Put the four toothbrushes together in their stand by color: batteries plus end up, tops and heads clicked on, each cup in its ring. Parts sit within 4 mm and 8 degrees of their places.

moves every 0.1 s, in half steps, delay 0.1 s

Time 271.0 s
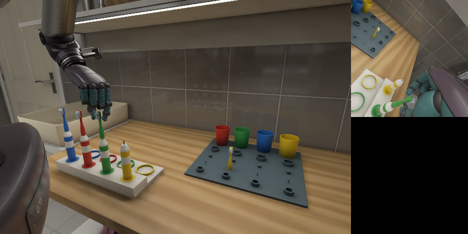C517 R444536377501600492586495449023t515520624i515572625m506545566r490542559l479539554e463434338

Ri500501500m500499507l500500502
Rr500499505l500500502
Rr500500502
Rm500500502r500500502l500500502
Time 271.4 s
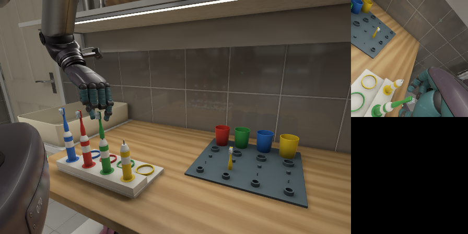C517 R444536377501600492586495449023t515521624i515573625m506543573r490541565l478539557e463434338

R499500497502500501500m500500501
R500500500504500500500l501500502
R501502503506500501500
R500504504508500501500
R501506507510500502500
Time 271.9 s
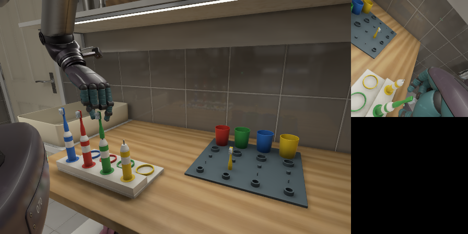C517 R444537378501600495586497449023t515521624i515573625m506543574r490541566l479539559e463433338

R501504507510500502500
R498506505508500501500
R493510506
R491514505
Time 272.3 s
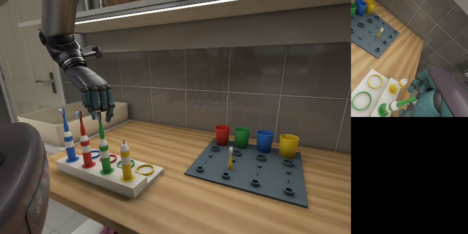C517 R444538379500600500586500449023t515521624i515573625m506543574r490541566l479539559e463433338

R492518503
R496520500
R496526498
R496534500m500501503
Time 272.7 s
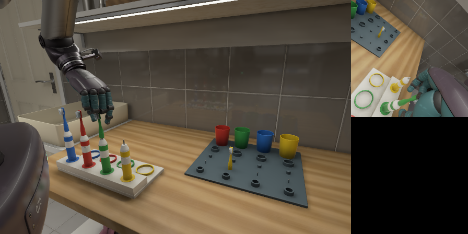C517 R443540380500600500586499449022t515521624i515573625m506543571r490541566l479539559e463435340

R496538500
R496534498m500501505
Rm499501507
Rm499501509
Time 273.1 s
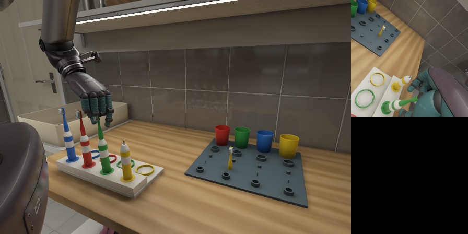C517 R442541380501600499586499449023t515521624i515573625m506544564r490541566l479539559e463436341

Rm499500511
Rm500500512
Rm500500514
Rm500501515
R499520497m499501516
R502506496m499502517
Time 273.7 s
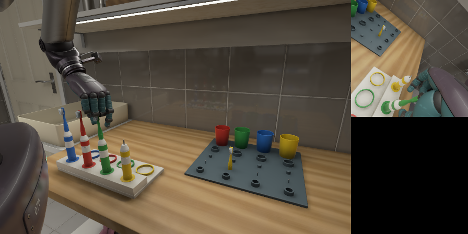C517 R442541380501600499586499449022t515521624i515573625m507543565r490541566l479539559e463436341

R502488496m499503517
R502466496m500503516
R502450495m500504513
R503436493m499504508
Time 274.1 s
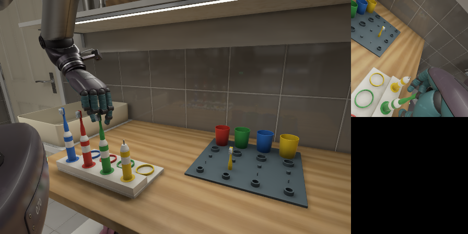C517 R443538380500600499586500449023t515521624i515573625m506544582r490541566l479539559e463434338

R516434489m500500494
R534444487m500498489
R563460480m501497489
R593476473m500498496
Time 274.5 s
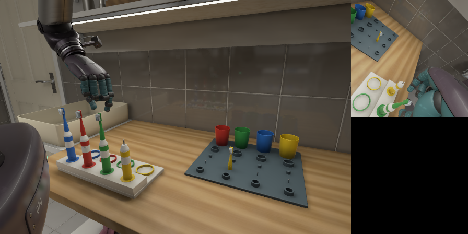C517 R446529379500600500586500449023t515521624i515573625m506545578r490541566l479539559e464428330

R613488471m500499498
R628496471
R635498476
R640498480
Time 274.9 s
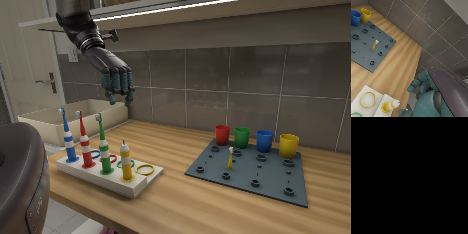C517 R467527375500600500586500449022t515521624i515573625m506543574r490541566l479539559e469424320

R642500490
R642502499
R642508505
R639516513
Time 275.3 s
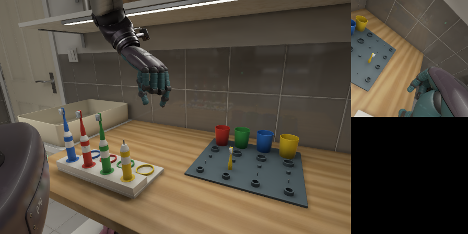C517 R487527374499600500586500449022t515521624i515573625m506543574r490541566l479539559e475425315

R637526516
R635534522
R631546525
R625556529
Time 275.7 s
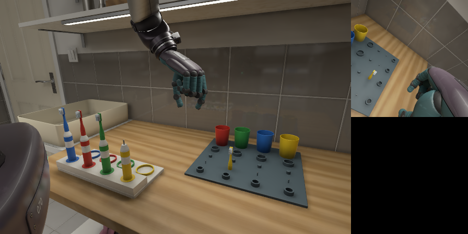C517 R509531378499600500586500449022t515521624i515573625m506543574r490541566l479539559e484431317

R616570529
R606584527
R590596524
R569602517
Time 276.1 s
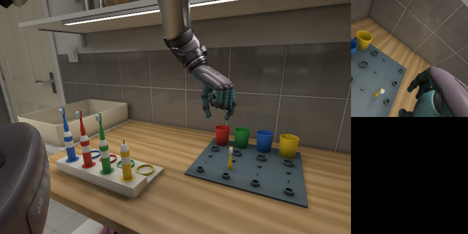C517 R529545383499600499586500449022t515521624i515573625m506543574r490541566l479539559e493443323

R545598513
R524586506
R510562502
hold
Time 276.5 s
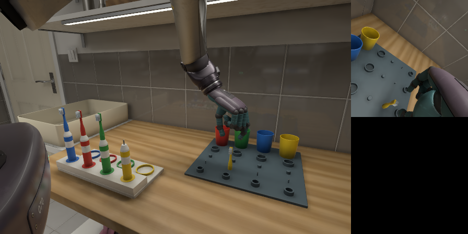C517 R535558385500600499586500449022t515521624i515573625m506543574r490541566l479539559e498453328

hold
R499504497
hold
hold
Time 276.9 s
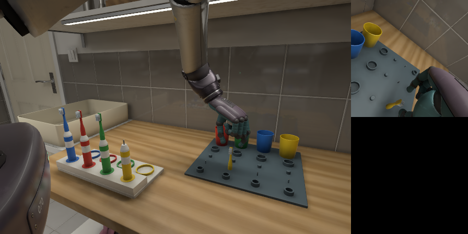C517 R536561385500600500586500449022t515521624i515573625m506543574r490541566l479539559e499454329

hold
R499498497t500505500i500496500
Rt502524494i503478494m500500498r500500498l500500499
Rt501508499i501492499m500500499r500500499l500501500
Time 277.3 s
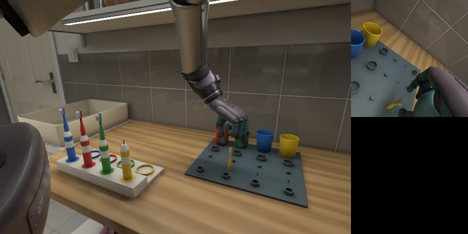C517 R535561385500600500586500449012t515528623i516566624m506543574r490541566l479539559e499454329

Rt503526491i504475491m500500498r500500498l500500498
R499506497t499488503i498512503m500500501r500500501l500500501
R499520497
R499534497i498516504
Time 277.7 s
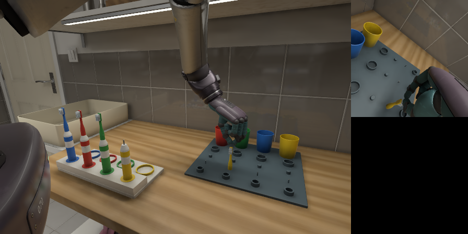C517 R535562385500600500586500449008t516531623i517564624m506543574r490540565l479539559e499455329

R501540498i498506501
R502534496
hold
hold
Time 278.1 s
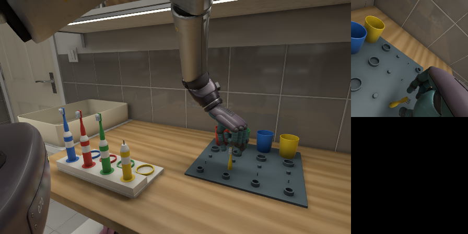C517 R536568385500600500586500449018t515524624i515570625m506543574r490541566l479539560e500458331

hold
hold
Rt500505500i500496500
hold
Rt500505500i500496500
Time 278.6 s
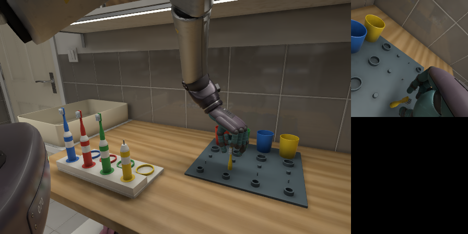C517 R536568385500600500586500449013t515527624i515568625m506543574r490541566l479539560e500458331

Rt500504500i500496500
Rt500504500i500496500
Rt500504500i500496500
Rt500504500i500496500
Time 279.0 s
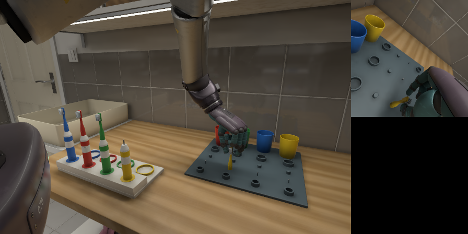C517 R536568385500600500586500449006t515532624i515563625m506543574r490541566l479539560e500458331

Rt500504500i500495500
Rt500504500i501495500
Rt500504500i501495500
Rt500504500i501495500
